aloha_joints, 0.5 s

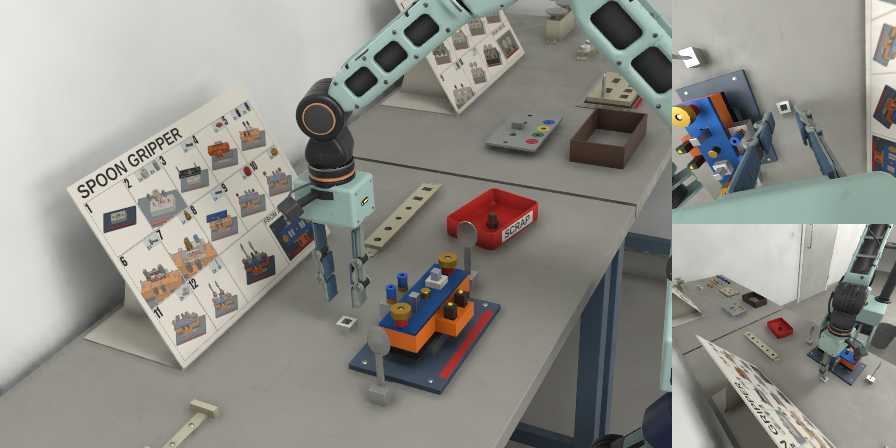R joints -10 34 -4 96 3 50 105, 543 59 68, -1 0 -100, 98 -19 -1, 36. Torso joints 294. Base. Camera 122 1139 814, 32 -82 -48, -94 -32 -8
[-0.169, 0.595, -0.073, 1.679, 0.054, 0.880, 1.837, 0.26, 0.294, 0.000, 0.000, 0.000]

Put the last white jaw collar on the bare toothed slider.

[-0.169, 0.614, -0.073, 1.698, 0.058, 0.831, 1.833, 0.26, 0.294, 0.000, 0.000, 0.000]
